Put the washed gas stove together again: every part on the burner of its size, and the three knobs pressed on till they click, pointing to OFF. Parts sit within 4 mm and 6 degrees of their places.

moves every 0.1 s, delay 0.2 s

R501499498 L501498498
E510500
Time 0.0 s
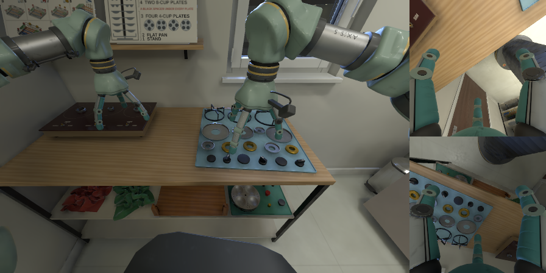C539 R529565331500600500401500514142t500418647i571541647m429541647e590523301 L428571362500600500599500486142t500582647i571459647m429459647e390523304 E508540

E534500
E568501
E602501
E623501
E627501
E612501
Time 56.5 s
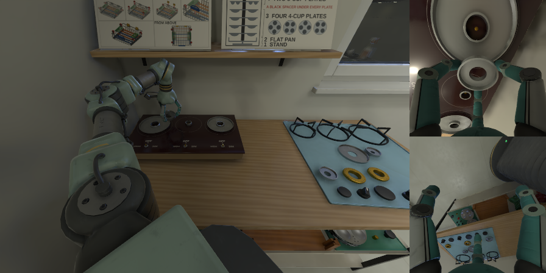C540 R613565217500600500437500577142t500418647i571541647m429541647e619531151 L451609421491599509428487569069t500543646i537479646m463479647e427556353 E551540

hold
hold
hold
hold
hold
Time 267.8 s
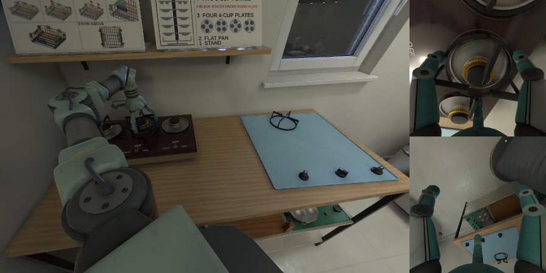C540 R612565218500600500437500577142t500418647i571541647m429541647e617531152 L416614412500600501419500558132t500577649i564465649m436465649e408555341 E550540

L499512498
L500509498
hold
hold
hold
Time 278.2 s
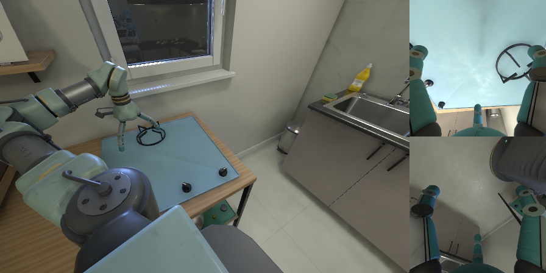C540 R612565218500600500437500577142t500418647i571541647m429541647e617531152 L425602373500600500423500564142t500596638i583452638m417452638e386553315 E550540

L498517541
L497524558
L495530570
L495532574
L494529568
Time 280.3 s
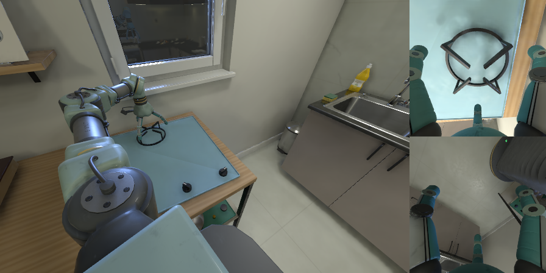C540 R612565218500600500437500577142t500418647i571541647m429541647e617531152 L423625414500600499422501563142t500596638i583452638m417452638e411557344 E550540

L500526498t500494504i495503504m503502503
L500519499501500500500
L500512499t500495503m504502503
Lt500496502i495503502m504502502
Lt500499500i499500500m502501501
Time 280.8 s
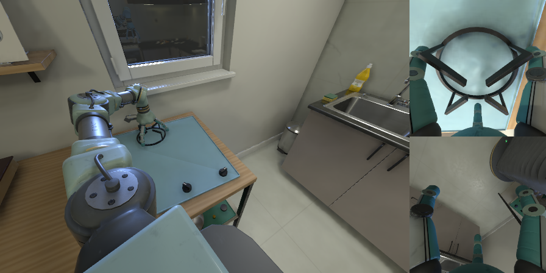C540 R612565218500600500437500577142t500418647i571541647m429541647e617531152 L423636414500600499422500563142t500591641i580454641m419454640e414558346 E550540

hold
Lt500496502i499501502m502501502
Lt500495503i498501502
Li497502502m503502502
Lt500495503i495503503m504502503
Lt500494504i499501501m504502503
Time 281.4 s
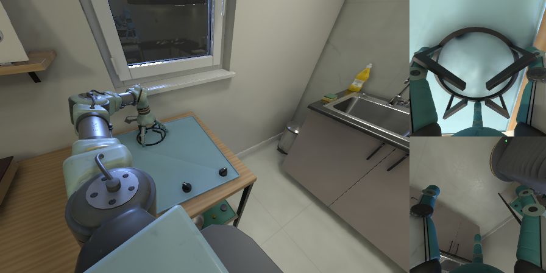C540 R612565218500600500437500577142t500418647i571541647m429541647e617531153 L422637414499600501422499563142t500591642i577455643m423455642e413558346 E550540

Lt500494503
Lt500493504m500500499
Lt500492503
hold
Lt500492503
Lm498499499
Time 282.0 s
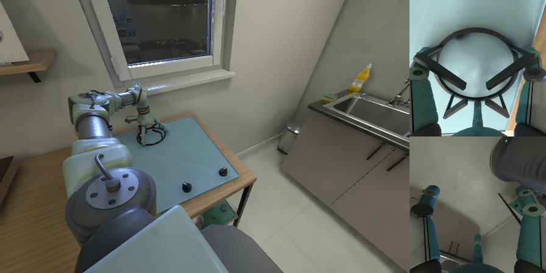C540 R612565218500600500437500577142t500418647i571541647m429541647e617531153 L422636414499600501422499563142t500590643i577456643m425456644e413558346 E550540

Lt500493503
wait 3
Lt500489504i486508506m511506505
Lt500479507i472516509m524514509
Lt500470508i461523509m535521509
Li462520507
Lm535518507
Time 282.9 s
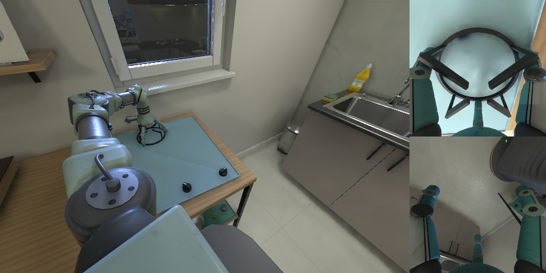C540 R612565218500600500437500577142t500418647i571541647m429541647e617531153 L422636414499600501422499563142t500584645i573459645m425459644e413558346 E550540

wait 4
L500497498
L500491497
L504481490
L510471480499497499500
Re500499501 L520465463499488499500t500476503i467518502m532516506e471495475
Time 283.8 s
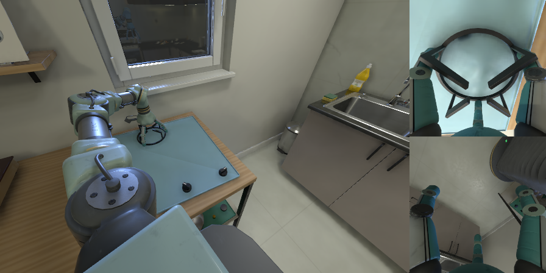C540 R612565218500600500437500577142t500418647i571541647m429541647e617531153 L423636414499600501422499563142t500583646i573460646m426459644e413558346 E550540

L529459449499477499500t500483499i478513496m519511500e463496467
L535455435500466500500t500483497i483510493m517510496
L539454429500459500500t500467489i473516484m529516484
L537458431500460500500t500470490m525514485
L533464440500465500500t500474491i481511489m521512487
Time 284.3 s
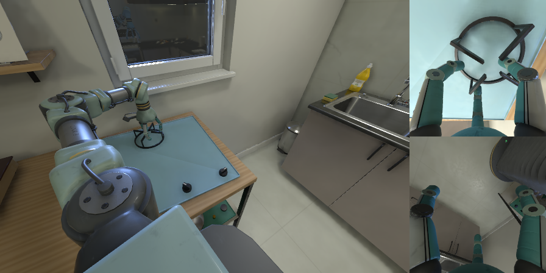C540 R612565218500600500437500577142t500418647i571541647m429541647e617531152 L430624401500600500413500549064t500549650i529483648m467481651e403556336 E550540

L524474456499477500500t500506504i511494508m489494506
L514484474499487500500t500507506i511494510m490494509
L506492487t500506506i510494510m491495509
Lt500497501i501499503
Lt500506502i498501501m503502501
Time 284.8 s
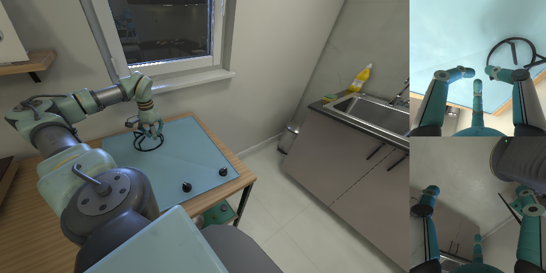C540 R612565218500600500437500577142t500418647i571541647m429541647e617531153 L441611381499600500401499510028t500527645i516491644m482490644e395555328 E550540

Lt500539500i496503500m504502500
Lt500530499i496503500m505503500
Lt500512498i495503500m505503500
Lt500499498i495502500m505503500
Lt500496500i495502500m505503500
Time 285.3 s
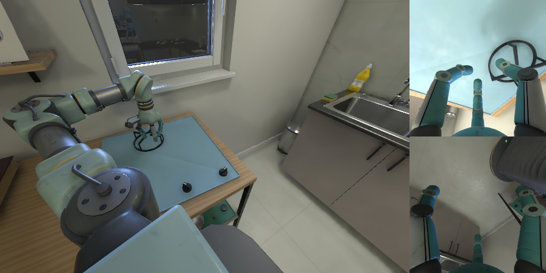C540 R612565218500600500437500577142t500418647i571541647m429541647e617531152 L442611380500600500400500508044t500553649i516491647m484491647e395555328 E550540

Lt500495500i495503500m505503500
Li495503500m505503500
Lt500495500i495503500m505503500
Lt500495500i495503500m505503500
Lt500495500i496503500m505503500
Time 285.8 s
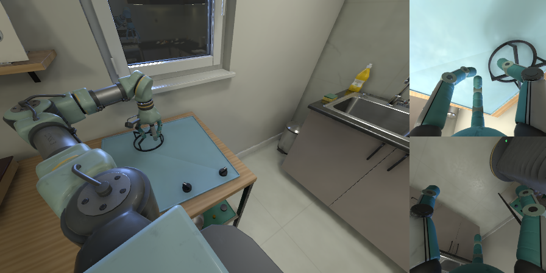C540 R612565218500600500437500577142t500418647i571541647m429541647e617531152 L442611380500600500400500508030t500547647i509495647m490495647e395555328 E550540

Lt500495499m504502499
Lt500495500i497501499
Lt500495500
Lt500495500
Lt500495500
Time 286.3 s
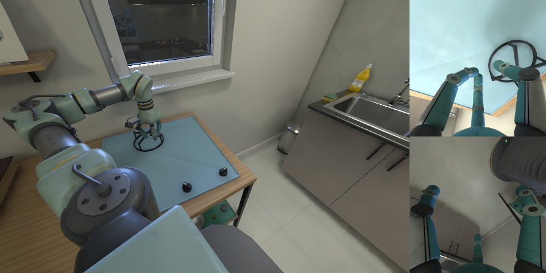C540 R612565218500600500437500577142t500418647i571541647m429541647e617531152 L442611380500600500400500509020t500541646i507498648m494497648e395555328 E550540

Lt500495500
Lt500495500
Lt500495500
Lt500495500
Lt500495500
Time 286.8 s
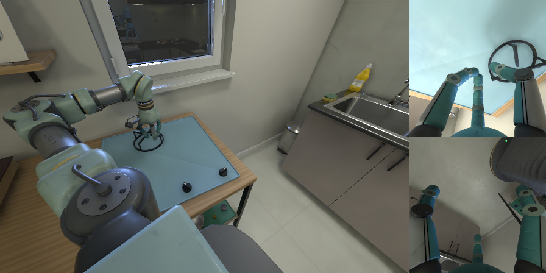C540 R612565218500600500437500577142t500418647i571541647m429541647e617531152 L442611380500600500400500509015t500533647i507498648m494498648e395555328 E550540

Lt500495500
Lt500494500
Lt500494500
Lt500494500
Lt500494500
